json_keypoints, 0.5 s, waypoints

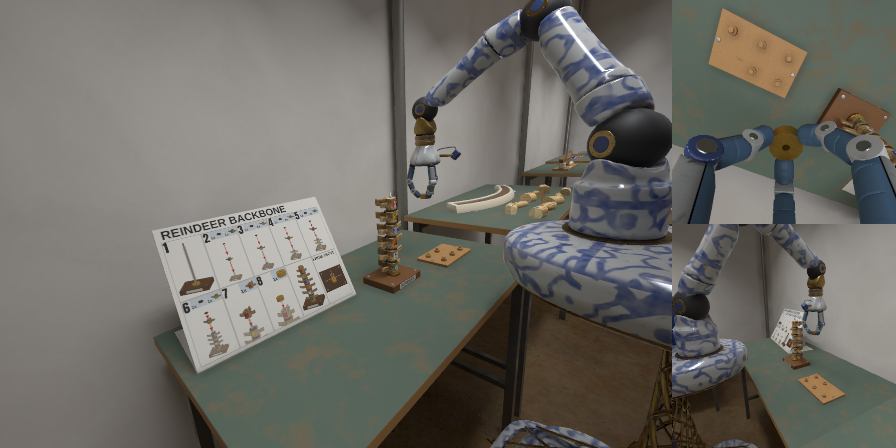R 526 -43 993, 1 -1 -100, -3 100 -1, 24, tips 0 -18 146, 19 11 146, -17 10 147. Base. Camera -63 756 1168, 78 -58 -26, -61 -79 -8
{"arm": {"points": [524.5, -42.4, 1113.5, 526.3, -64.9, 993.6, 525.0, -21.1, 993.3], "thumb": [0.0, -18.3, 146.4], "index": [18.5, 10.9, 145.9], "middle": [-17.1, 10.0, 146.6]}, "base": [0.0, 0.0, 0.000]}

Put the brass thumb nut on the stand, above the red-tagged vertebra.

{"arm": {"points": [516.4, 45.7, 1180.9, 526.9, 35.3, 1060.9, 507.2, 56.4, 1060.8], "thumb": [0.0, -6.6, 141.5], "index": [5.9, 3.7, 139.9], "middle": [-3.1, 0.3, 139.4]}}
